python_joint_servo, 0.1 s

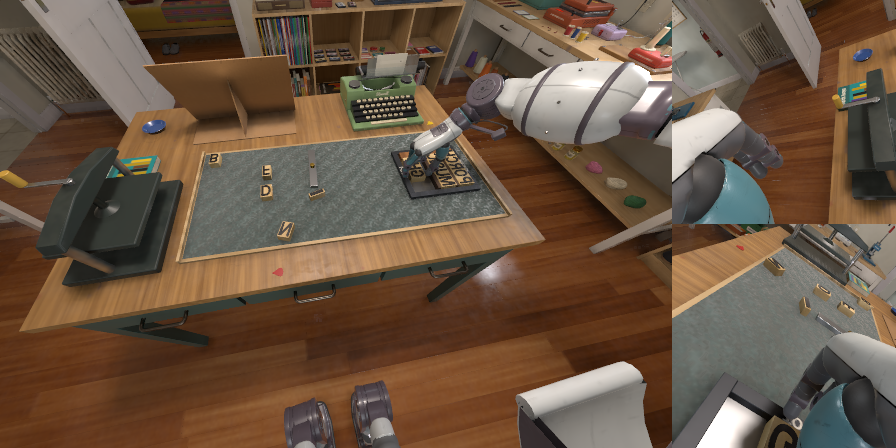R joints 117 68 -106 89 131 -59 -83, 685 -398 43, 1 4 -100, 8 100 4, 36, tips 22 20 154, 21 97 155, 9 56 78. L joints 146 115 -75 137 82 -99 44, 370 563 395, 0 0 -100, -88 -48 0, 119, tips 22 14 152, 30 -130 154, 6 -130 154. Torso joints 387. Base. Camera 220 -16 563, 53 -12 -84, -23 -97 0
right.servo_j([2.049, 1.181, -1.847, 1.547, 2.279, -1.030, -1.442])
right.gripper.move(0.036)
right.move_thumb(0.022, 0.020, 0.154)
right.move_index(0.021, 0.097, 0.155)
right.move_middle(0.009, 0.056, 0.078)
left.servo_j([2.548, 2.013, -1.303, 2.389, 1.435, -1.727, 0.768])
left.gripper.move(0.119)
left.move_thumb(0.022, 0.014, 0.152)
left.move_index(0.030, -0.130, 0.154)
left.move_middle(0.006, -0.130, 0.154)
torso.move(0.387)
base.move(0.000, 0.000, 0.000)

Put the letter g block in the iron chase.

right.servo_j([2.057, 1.186, -1.843, 1.554, 2.273, -1.038, -1.431])
right.gripper.move(0.038)
right.move_thumb(0.022, 0.018, 0.154)
